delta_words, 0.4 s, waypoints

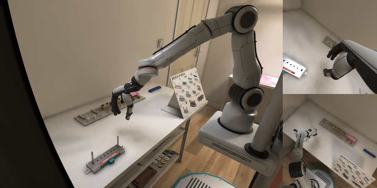R -69 453 749, 3 100 -4, -78 4 63, 54, tips 22 29 177, 34 104 178, 9 104 178, -14 57 94, -30 55 84. Base. Camera 1406, 3 41 91, 100 -7 0

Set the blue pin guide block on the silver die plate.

R right 46 up 7 away 142 tipaway 1 close 1t500500500i500499500m500500500r500500500l500500500 B500500500
